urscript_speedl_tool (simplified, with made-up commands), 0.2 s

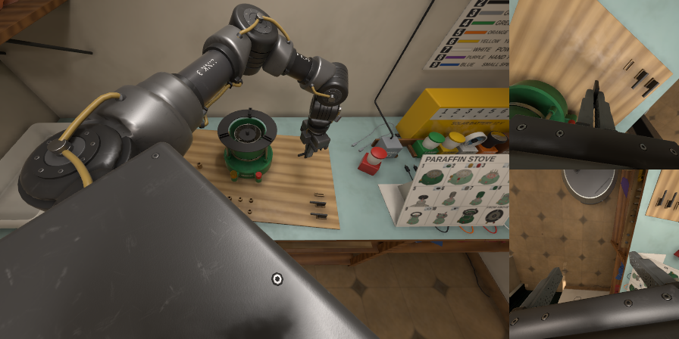R 423 332 -25, 0 100 0, -31 0 95, 110. L 202 585 477, 1 100 0, 32 0 -95, 5. Base. Head 43 56. Camera 776, 0 83 56, 100 0 0

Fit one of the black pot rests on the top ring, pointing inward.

right: speedl(in_tool([0.000, 0.000, 0.000, 0.00, 0.00, 0.00]), a=5)
right: rq_move(0)
left: speedl(in_tool([-0.076, -0.231, -0.113, 0.01, -0.03, -0.92]), a=5)
left: rq_move(255)
set_base([0.000, 0.000, 0.00])
set_head([0.00, 0.00])
